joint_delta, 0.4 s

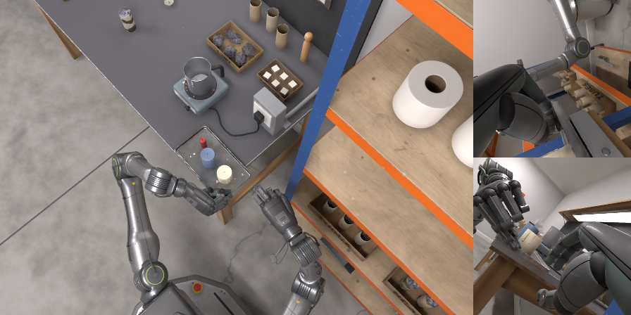R joints 83 1 99 64 -81 -1, 553 179 21, 17 73 -67, 5 67 74, 42, tips 18 26 148, 28 86 149, 7 86 149, -12 48 79, -26 46 71. L joints 69 79 124 -67 69 125, 481 259 19, 88 -26 -40, 30 95 5, 0, tips 19 -47 148, 20 -62 149, 8 -54 74, -12 -50 67, -26 -49 61. Torso joints 88. Camera 267 -63 1448, 22 26 -94, 74 -67 -2

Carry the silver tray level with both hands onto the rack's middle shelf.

R485482502484498486499t499500500i500500500m500500500r500500500l501500499 L544439522451544566501t502472488i506529486m500500500r500500500l501501501
